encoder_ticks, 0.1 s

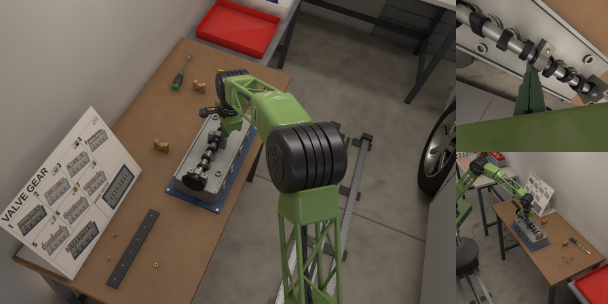R joints 9 37 87 0 56 -99, 909 -128 145, 0 0 -100, 100 0 0, 0. Torso joints 548. Base. Camera 194 300 1205, 50 -31 -81, -40 -91 11
2145,2467,3037,2048,2688,924,0,548,0,0,2048

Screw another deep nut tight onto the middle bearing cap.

2145,2470,3038,2048,2683,1163,0,548,0,0,2048
